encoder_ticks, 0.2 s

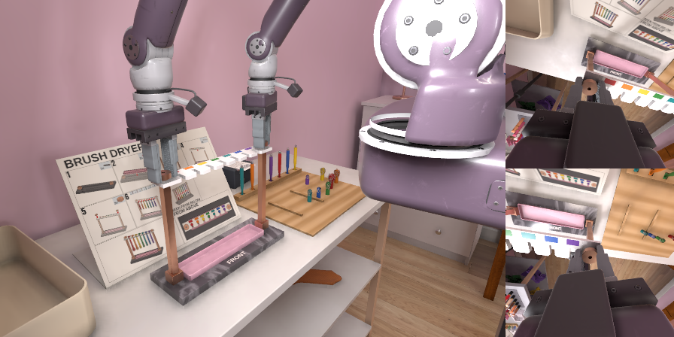R joints -15 21 41 82 -1 35 2, 451 -86 269, 1 0 -100, 23 -97 1, 27. L joints 2 34 22 89 0 35 -2, 487 201 268, 0 0 -100, 0 -100 0, 29. Torso joints 879. Base. Camera 18 573 486, 54 -77 -35, -82 -57 -1
1878,2292,2513,2983,2042,2448,2074,27,2067,2435,2298,3057,2050,2448,2029,29,879,0,0,2048

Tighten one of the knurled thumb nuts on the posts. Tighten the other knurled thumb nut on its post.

1880,2296,2508,2983,2049,2452,2401,0,2068,2435,2300,3055,2050,2450,1693,0,879,0,0,2048
